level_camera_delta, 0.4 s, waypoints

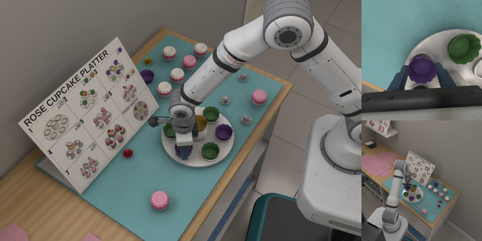R -3 1036 668, 1 100 0, -9 0 100, 56. Camera 1096, -1 80 60, 100 1 0

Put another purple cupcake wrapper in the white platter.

R499511500500500500496
